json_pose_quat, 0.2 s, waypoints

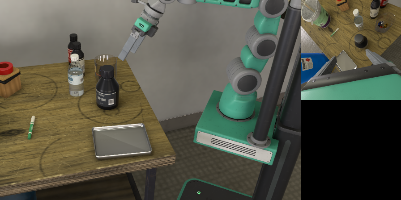R 459 220 277, 39 25 -89, 6 -97 -25, 110. Camera -42 1414 1005, 26 -77 -58, -93 -36 6
{"arm": {"position": [0.459, 0.220, 0.277], "rotation": [0.129, -0.971, -0.002, -0.200], "gripper": 0.110}}

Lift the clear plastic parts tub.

{"arm": {"position": [0.498, 0.165, 0.264], "rotation": [0.126, -0.959, -0.041, -0.251]}}
